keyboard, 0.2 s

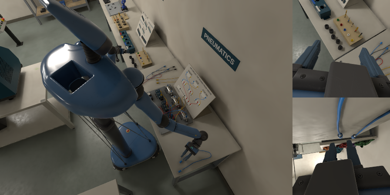R 166 1291 316, -62 57 -54, 66 1 -75, 26. L -325 997 1267, 26 64 72, 94 0 -33, 94. Base. Camera 2134, -8 82 57, 100 10 0

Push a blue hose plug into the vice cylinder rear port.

R> a12 f13 s10 e1 x4
